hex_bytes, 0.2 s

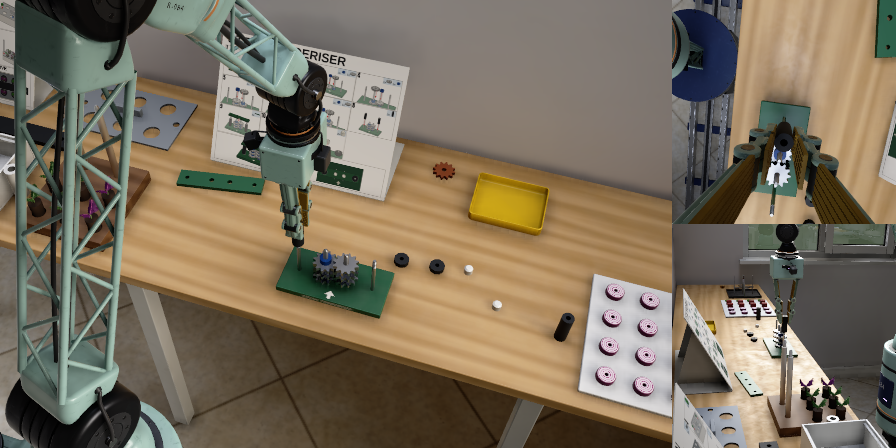R -62 1097 908, 0 100 0, 31 1 95, 23. Base. Camera 1265, 1 77 64, 100 -1 0

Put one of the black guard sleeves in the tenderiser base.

8017FE8E5800800800F00800800800
